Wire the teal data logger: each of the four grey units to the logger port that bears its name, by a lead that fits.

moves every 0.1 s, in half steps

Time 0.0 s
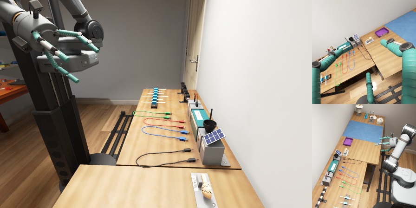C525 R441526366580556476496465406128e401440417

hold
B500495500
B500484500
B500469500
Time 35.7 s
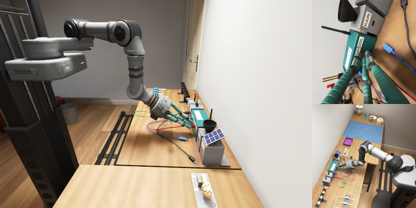C525 R540603399583555494467541415015e473504407

R505500501
R500502500
R496502500
hold
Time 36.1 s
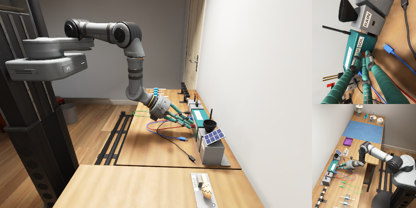C525 R540603399584553494468541414015e472505407

hold
R496502500501500502510
hold
hold
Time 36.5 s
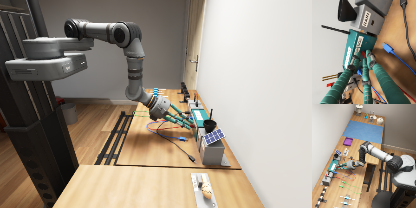C525 R539604400584554495468541414022e472505407

hold
R494492501
R482480501
R467476499499504498506
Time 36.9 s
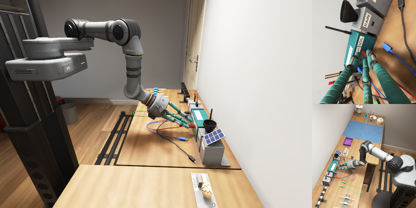C525 R536601399584554494468541415026e471503406

R450480494499508498500
R436490489501514497500
R424502482500520496500
R423510480500522496500
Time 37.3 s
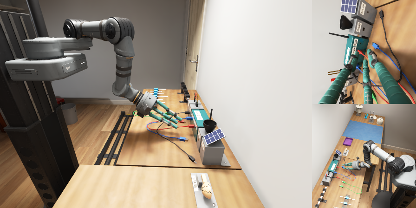C525 R521600396584552484459541419032e465502405

R432512482500522496500
R448510487501516497500
R467508492501510497500
R483504494499506498500
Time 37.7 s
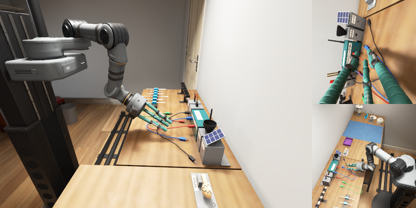C525 R511601394583550475451543424032e460506405

R493502500500504500500
hold
hold
hold
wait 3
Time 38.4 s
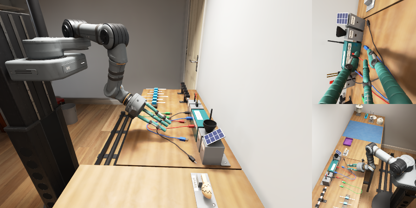C525 R511601394583550474450543424032e460507406

R519510493
R537520488
R553528483
R559530482
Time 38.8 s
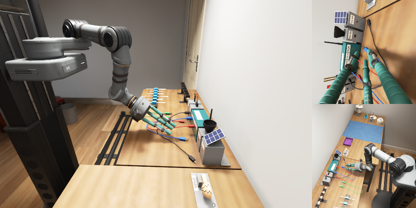C525 R518605392583550474451543424032e463510407

R549528485
R533526490
R522522494
R514518496500500500494
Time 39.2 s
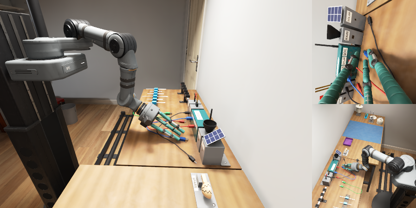C525 R526611389583550474450543424032e467515408

R508512498
R502510499
hold
hold
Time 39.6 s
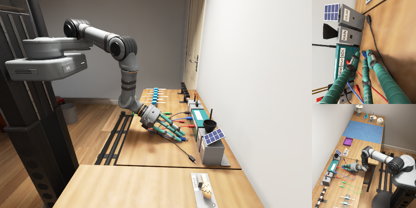C525 R528613389583550474451543424026e467517408

R500502500501500502474
hold
R499500498
hold
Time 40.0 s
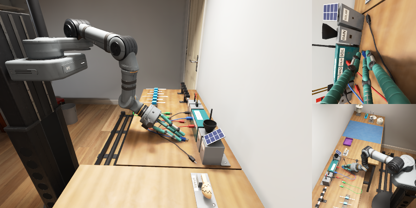C525 R528613389582551474450543425020e467517408

hold
hold
hold
hold
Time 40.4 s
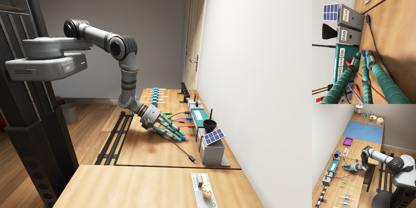C525 R528613389582551474450543424019e467517408

R501482497497496499500
R502464492496490498500
R509464472499480498500
R514472450500474500500
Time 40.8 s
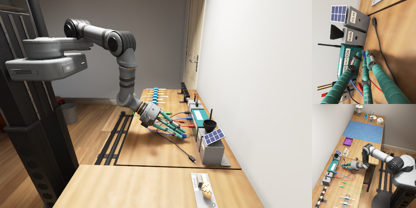C525 R528608388584549478455542421019e466512401

R515478442502472499500
R513482451502474499500
R509486464500480500500
R504492479498488501500
